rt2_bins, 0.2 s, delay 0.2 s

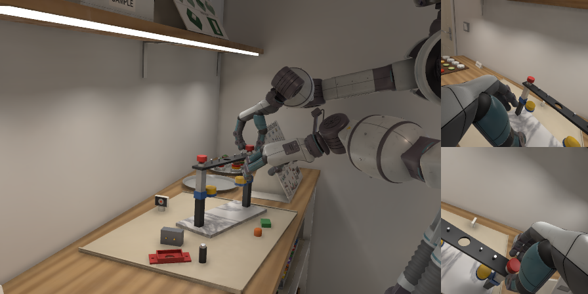R 618 77 1060, -1 0 -100, 94 -34 -1, 39, tips 21 28 153, 34 88 155, 9 88 154. L 529 300 1030, 51 -50 -70, -71 -70 -2, 58, tips 22 -19 153, 33 -97 155, 9 -99 155. Base. Camera 304 1468 1327, 28 -94 -19, -95 -30 5

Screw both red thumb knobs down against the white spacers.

0 128 128 128 128 128 128 170 128 128 128 128 128 128 128 128 128 137 138 137 143 143 124 159 128 129 128 128 130 128 128 129 128 128 128 128
